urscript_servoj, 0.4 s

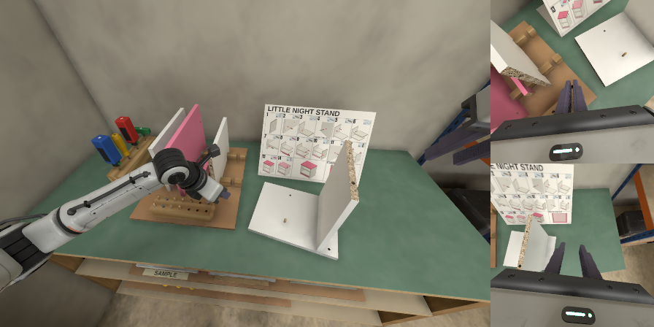R joints 101 73 -72 121 81 -99 58, 460 -363 357, 46 -14 -88, -25 -97 2, 36. L joints 43 39 -53 112 47 -77 22, 508 112 104, 41 -29 -87, -58 -82 0, 6. Torso joints 396. Base. Head 6 43. Camera 152 8 590, 72 7 -69, 10 -100 0
servoj([1.7572, 1.2756, -1.2631, 2.1096, 1.4131, -1.7338, 1.0197]) # right
rq_move(183) # right
servoj([0.7425, 0.6778, -0.9219, 1.9547, 0.8187, -1.3381, 0.3775]) # left
rq_move(243) # left
set_torso([0.396])
set_base([0.000, 0.000, 0.0000])
set_head([0.0996, 0.7577])

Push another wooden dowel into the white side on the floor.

servoj([1.7567, 1.2769, -1.2630, 2.1090, 1.4138, -1.7321, 1.0182]) # right
servoj([0.8593, 0.3893, -1.0291, 1.7009, 0.7442, -1.3411, 0.3691]) # left
rq_move(255) # left
set_base([0.000, 0.000, -0.0001])
